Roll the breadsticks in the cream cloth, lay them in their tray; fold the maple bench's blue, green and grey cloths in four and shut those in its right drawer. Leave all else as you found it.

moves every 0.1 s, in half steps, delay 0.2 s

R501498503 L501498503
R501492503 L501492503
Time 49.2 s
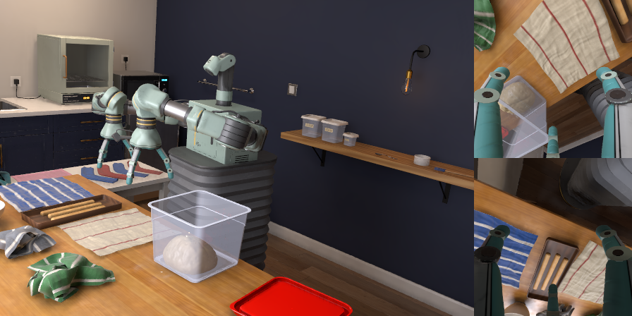C514 R391629701500600500562500421142t500418647i571541647m429541647e366585765 L437613615500600500438500579142t500582647i571459647m429459647e504570602

R501478503e501482498 L501478503e495482502
R502458501e501464498 L501458503e495464502
R502442501e501448496 L503442503e495448502
R504438501e501444496 L504438501e495444502
R503444503e501450498 L504444501e496448500
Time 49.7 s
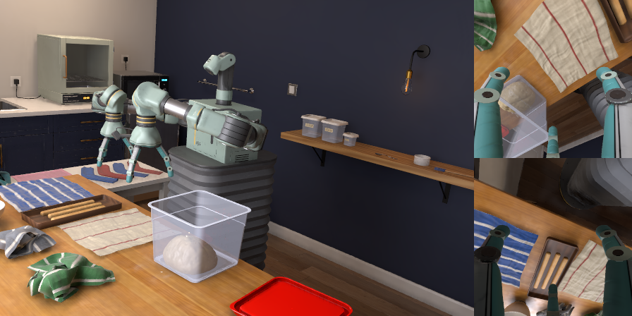C514 R391625701500600500562500421142t500418647i571541647m429541647e366580765 L436609615500600500438500579142t500582647i571459647m429459647e504566602

R501458503e498458499 L502458501e494458498
hold
hold
L501498503
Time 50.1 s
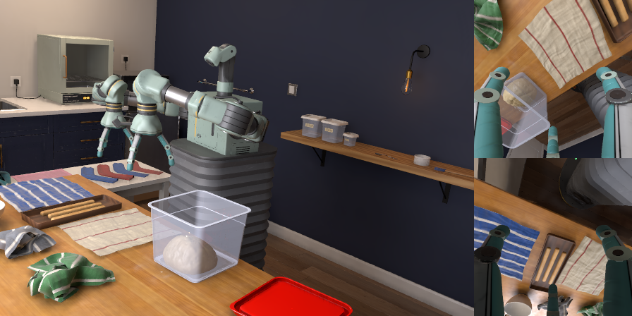C514 R391617701500600500562500421142t500418647i571541647m429541647e366573765 L437601615500600500438500579142t500582647i571459647m429459647e504558602

hold
hold
hold
hold
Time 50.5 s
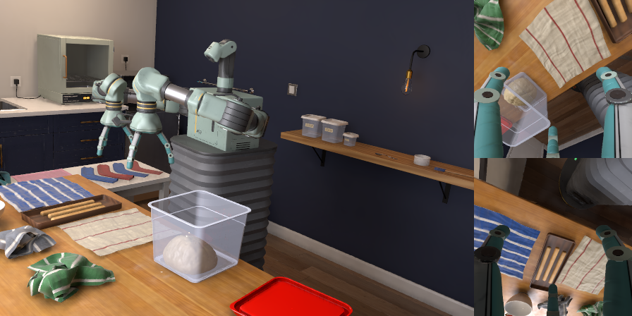C514 R391616701500600500562500421142t500418647i571541647m429541647e366573765 L437601615500600500438500579142t500582647i571459647m429459647e504558601

B503506506
B509517520
B516529534
B519535540
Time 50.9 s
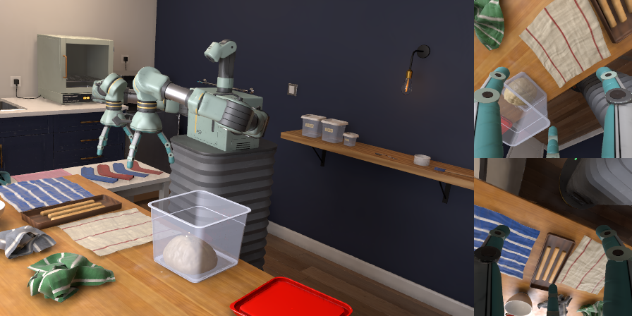C514 R391616699500600500563499422142t500418647i571541647m429541647e366573758 L438600614500600499437501578142t500582647i571459647m429459647e508558598

B517532535
R506496496 B510519522
hold
hold
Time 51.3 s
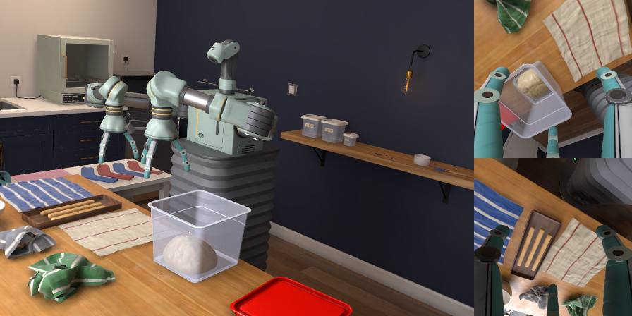C514 R400617669500600501570501429142t500418647i571541647m429541647e367572731 L455602589500600501429499571142t500582647i571459647m429459647e524558586

hold
hold
hold
hold
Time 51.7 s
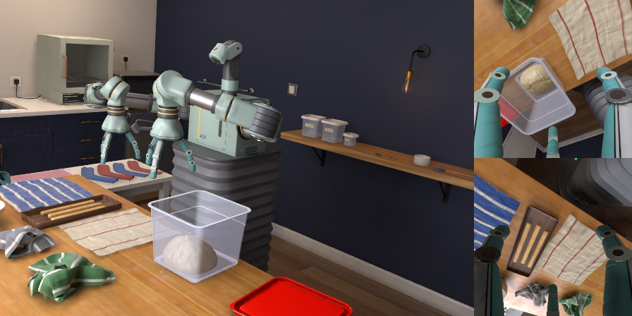C514 R399616675500600499570499429142t500418647i571541647m429541647e367573733 L454599596500600499430501571142t500582647i571459647m429459647e523557587

hold
hold
hold
hold
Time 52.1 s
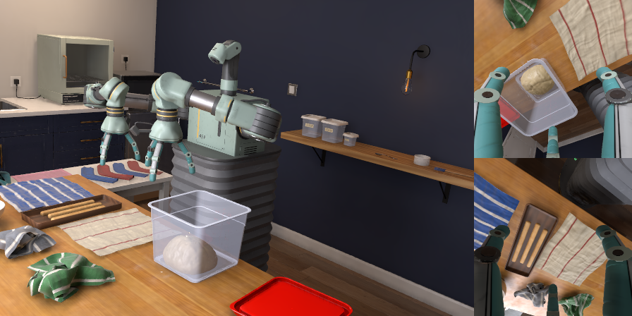C514 R400616670500600501571501429142t500418647i571541647m429541647e367572732 L456601590500600501429500570142t500582647i571459647m429459647e524558586

hold
hold
hold
R501502498t500502500i499499500m501499500
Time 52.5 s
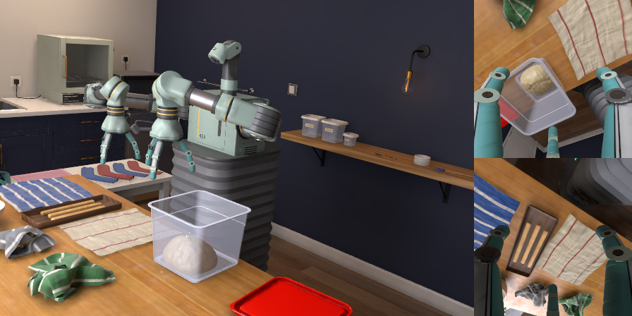C514 R399616672500600500571500429142t500418647i571541647m429541647e367572732 L455600593500600500429500571142t500582647i571459647m429459647e524558587

R498504499t500507502i491495503m509495503
R494508500t500503500i498499500m502499500
R490510498t500503501i495497502m505497502
R488514497t500515503i480489504m520489504
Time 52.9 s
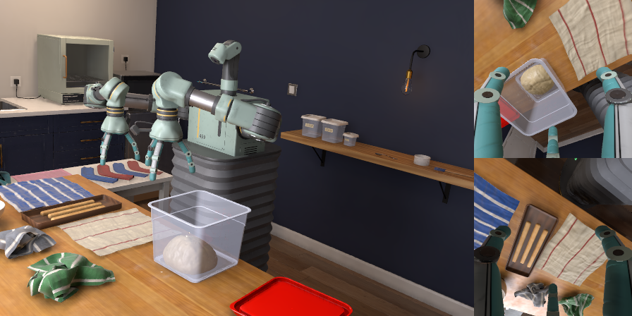C514 R399617671500600500571500429138t500422648i566538648m434538648e367573732 L455600592500600500429500571142t500582647i571459647m429459647e524558587

R487516495500498500500t500503499i499499498m501499498
R487518495i503502497m497502497
R486518492t500497497i507504496m493504496
R486520492t500502499i500500498m500500498
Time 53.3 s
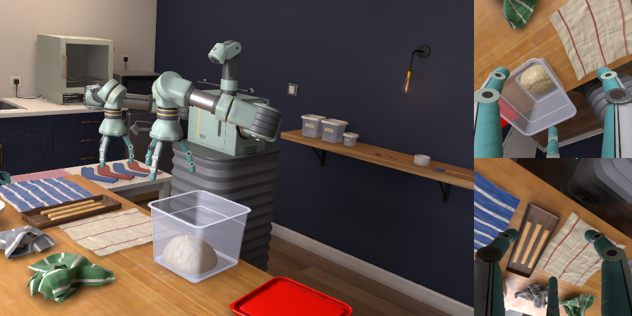C514 R397619670500600500571500430119t500430648i558533649m442533649e367574732 L455600592500600500429500571142t500582647i571459647m429459647e524558587

R484522492t500506500
R483524493t500507500i496498500m504498500
R481524493t500505500i496498500m504498500
R480526490500498500500t500502500i496497500m504497500
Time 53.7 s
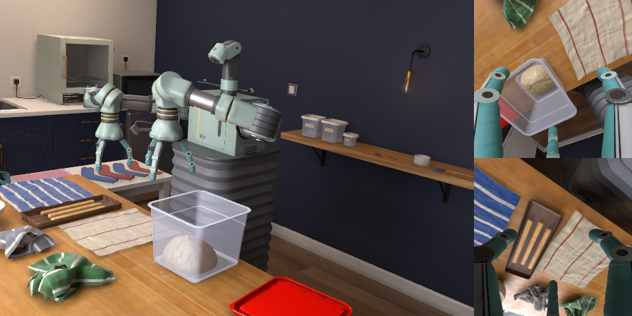C514 R395623669500600500571500430122t500432647i560535647m440535647e367576732 L455600592500600500429500571142t500582647i571459647m429459647e524558587

R480526490t500504500i496497500m504497500
R478528489t500501500i496497500m504497500
R478528489499498502500t500505500i495498500m505498500
R478528489t500507500i495498500m505498500
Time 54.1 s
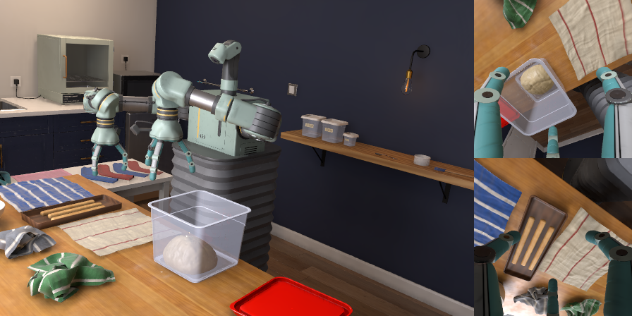C514 R391628667500600501572500430111t500437647i555532647m445532647e367579732 L455600592500600500429500571142t500582647i571459647m429459647e524558587

R478528489t500506500i495498500m505498500
R477530489t500506500i496497500m505497500
R477530489500498500500i496497500m504497500
R477530489t500506500i496497500m504497500
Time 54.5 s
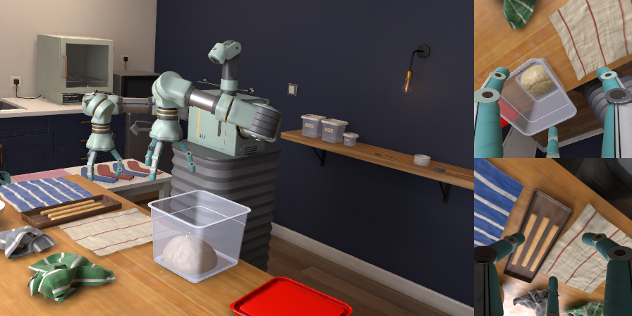C514 R387633665500600500572500431098t500443647i550529646m450529646e367581731 L455600592500600500429500571142t500582647i571459647m429459647e524558587

R478530489t500504500i495498500m505497500
R478528489t500506500i495498500
R478528489497498501500t500504500i495498500m505498500
R478528489t500504500i496497500m505498500
